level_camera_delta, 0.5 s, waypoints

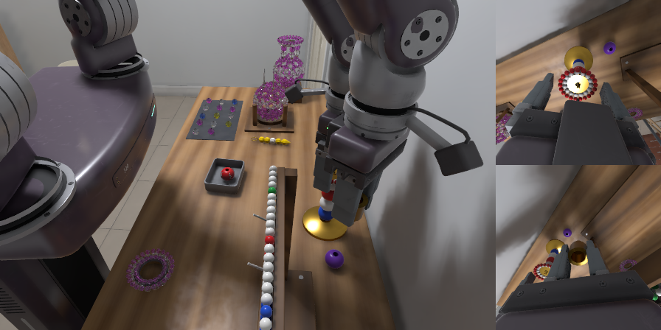R 130 295 284, 0 100 0, -72 0 -70, 31. L 149 354 431, 0 100 0, -61 0 -79, 89. Base. Camera 501, -1 62 78, 100 2 0

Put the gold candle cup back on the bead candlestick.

R500499501500500500490 L500484501500500500499 B500500500
